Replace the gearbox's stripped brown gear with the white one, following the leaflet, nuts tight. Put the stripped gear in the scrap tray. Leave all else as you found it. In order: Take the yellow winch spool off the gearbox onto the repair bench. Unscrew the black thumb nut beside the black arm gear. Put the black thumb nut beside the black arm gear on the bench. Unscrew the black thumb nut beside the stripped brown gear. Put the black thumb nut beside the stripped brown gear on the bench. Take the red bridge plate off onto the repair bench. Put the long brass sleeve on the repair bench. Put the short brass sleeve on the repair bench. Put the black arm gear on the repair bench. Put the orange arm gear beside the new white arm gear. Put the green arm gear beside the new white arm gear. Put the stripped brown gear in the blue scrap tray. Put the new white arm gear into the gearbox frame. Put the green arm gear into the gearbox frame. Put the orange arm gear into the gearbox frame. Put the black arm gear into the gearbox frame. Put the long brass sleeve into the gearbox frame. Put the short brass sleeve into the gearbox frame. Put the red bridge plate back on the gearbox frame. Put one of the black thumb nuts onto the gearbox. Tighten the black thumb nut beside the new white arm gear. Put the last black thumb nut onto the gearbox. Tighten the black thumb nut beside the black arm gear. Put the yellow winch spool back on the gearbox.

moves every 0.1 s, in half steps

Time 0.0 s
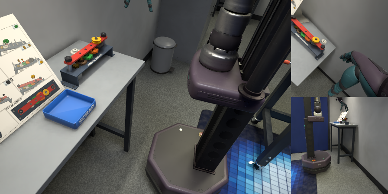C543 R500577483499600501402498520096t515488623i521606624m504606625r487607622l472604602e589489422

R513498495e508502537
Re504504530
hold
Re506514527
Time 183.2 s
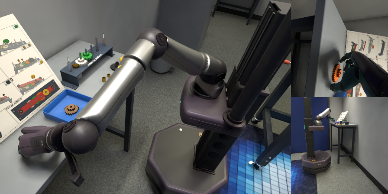C543 R436632332474572564408500462050t514502624i515592625m506543574r490540563l479539559e517572388

R504488501m500500501r500500502
R504464501r500500502e494512499
R504446501498500498500
R503440505491502498500
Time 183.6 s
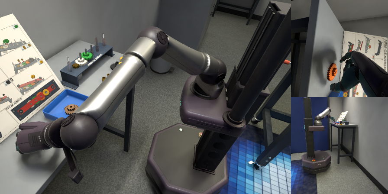C543 R436627332474573564407501462050t514502624i515592625m506543574r490540565l479539559e518572389

R504448507480504494500
R504462507467508491500
R504474509459510488500
R504480509454510487500
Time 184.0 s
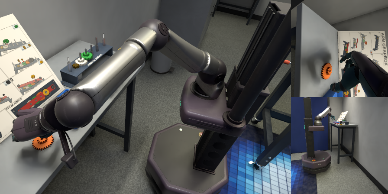C543 R437621332481584550406499466050t514502624i515592625m506543574r490540565l479539559e518568394

R504484509454510485500
R504484511454510485500e477508558
R502486512452512486500e478512560
R502488512452512486500e478514562
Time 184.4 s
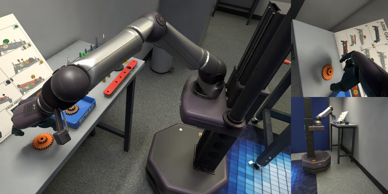C543 R437619333491596527404499472050t514502624i515592625m506543574r490540565l479539559e516565404

R504488511452510486500e480516561
R504488511452510486500e481518563
R504490511461508488500
hold
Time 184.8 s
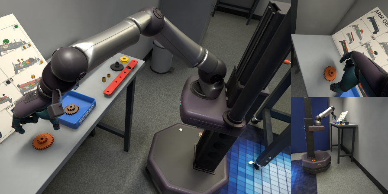C543 R437617334499600503402500478050t514502624i515592625m506543574r490540565l479539559e515565415

hold
R504500501496502499500
hold
hold
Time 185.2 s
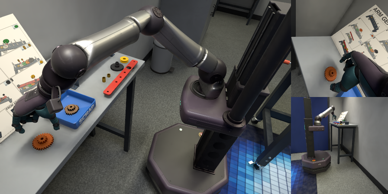C543 R437617334500600500402500479050t514502624i515592625m506543574r490540565l479539559e515565417

R504500501
hold
Rt500499500i500502500
Rt500494500i500507500
Rt500489499i500511499
Rt501488499i501511499
hold
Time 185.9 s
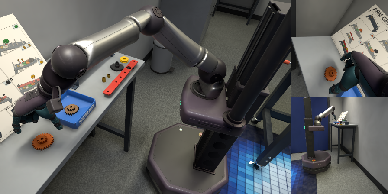C543 R437617334500600500402500479066t515492624i515603625m506543574r490540565l479539559e515565417

hold
Rt500499500i500501500
hold
hold
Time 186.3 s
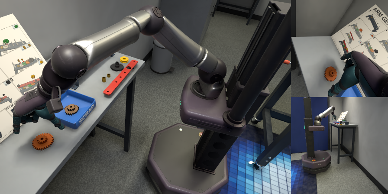C543 R437617334500600500402500479071t515488623i516605624m506543574r490540565l479539559e515565417

Rt500505501i499495501
Rt500513502i499484500
Rt500514501i500484498
Rt500511500i500487493
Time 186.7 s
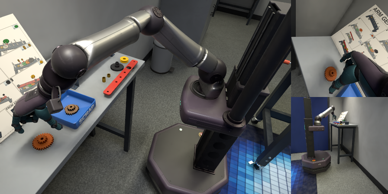C543 R437617334500600500402500479054t515497624i515590624m506543574r490540565l479539559e515565417

Rt500506500i501487483
Ri501489486
Rt500500497i501491490
Rt500505493i500498497
